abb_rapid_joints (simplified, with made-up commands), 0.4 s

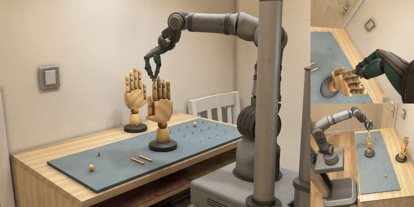R joints -69 -16 -51 96 -16 57 2, 461 67 300, 2 -3 -100, 96 28 1, 3, tips 14 30 105, 20 43 106, 5 48 106. Torso joints 512. Base. Camera -518 925 474, 73 -65 -21, -67 -75 -3
MoveAbsJ [-69.2,-16.4,-51.1,96.0,-16.0,57.0,1.9], v10, fine, tool0;
g_MoveTo 2.8;
Set_thumb [13.6,29.9,104.5];
Set_index [20.0,43.0,105.7];
Set_middle [4.7,47.6,106.2];
Set_torso [512.4];
Set_base [0.0,0.0,0.0];

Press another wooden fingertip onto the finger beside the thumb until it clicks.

MoveAbsJ [-68.9,-16.7,-51.1,97.8,-16.2,55.7,2.1], v20, fine, tool0;
g_MoveTo 0.0;
Set_thumb [16.7,50.9,96.5];
Set_index [18.0,34.5,102.2];
Set_middle [4.8,36.6,100.2];
Set_base [0.0,-0.1,0.0];
